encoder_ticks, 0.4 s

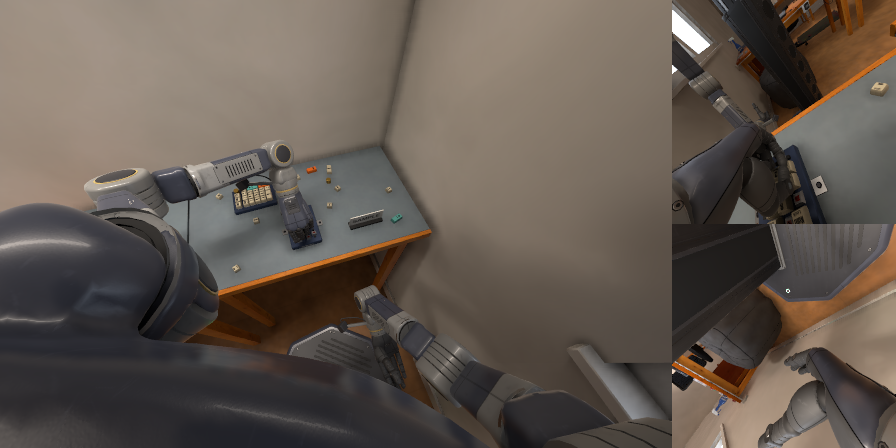R joints -29 20 -37 24 28 -109 8, 107 -149 656, -73 -62 27, -19 -19 -96, 96, tips 15 -12 123, 21 106 124, 4 106 125, -13 107 122, -28 104 102. L joints 59 68 -102 80 104 -91 -117, 368 251 827, 0 0 -100, 75 66 0, 0, tips 17 -40 105, 20 -51 106, 7 -44 74, -10 -40 66, -22 -39 59. Torso joints 593. Base. Camera 95 24 1438, 49 18 -86, 34 -94 0
1715,2273,1622,2316,2366,808,2141,96,15,-12,123,21,106,124,4,106,125,-13,107,122,-28,104,102,2717,2821,888,2953,3227,1011,718,0,17,-40,105,20,-51,106,7,-44,74,-10,-40,66,-22,-39,59,593,0,0,2048

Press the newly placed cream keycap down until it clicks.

1714,2276,1622,2315,2367,805,2140,96,15,-12,123,21,106,124,4,106,125,-13,107,122,-28,104,102,2709,2798,876,2923,3209,1025,695,0,18,-44,103,20,-46,106,7,-44,69,-10,-40,61,-20,-39,54,591,0,0,2048
